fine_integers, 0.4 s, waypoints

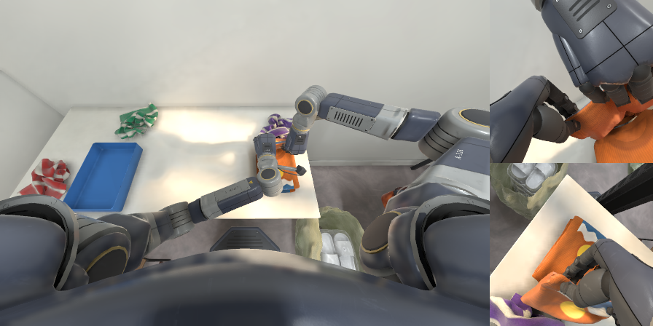R 479 -202 173, 54 -1 -84, -84 1 -54, 1, tips 17 36 124, 21 52 126, 5 52 126, -13 48 122, -28 49 109. L 478 -91 174, 54 0 -84, -84 0 -54, 3, tips 13 -36 125, 22 -53 127, 5 -54 127, -13 -48 122, -28 -49 109. Base. Head 0 62. Camera 98 -2 730, 47 0 -88, 0 -100 0
47881,-20173,17269,-18938,19101,-5625,113,1703,3584,12400,2149,5237,12621,493,5156,12620,-1257,4849,12207,-2782,4888,10878,47770,-9051,17352,-19005,19042,-5543,254,1282,-3626,12456,2168,-5339,12654,453,-5420,12717,-1313,-4799,12246,-2784,-4911,10919,0,0,0,-9,10808

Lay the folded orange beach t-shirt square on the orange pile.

38790,-20160,10651,-18293,18383,-6444,0,2022,7295,10475,1905,2892,11463,488,3831,11911,-1222,4683,12131,-2777,4884,10878,38771,-8996,10719,-18300,18362,-6461,0,2029,-7516,10344,1860,-2838,11447,496,-3984,11945,-1284,-4684,12194,-2780,-4967,10915,4,3,-3,-12,10806
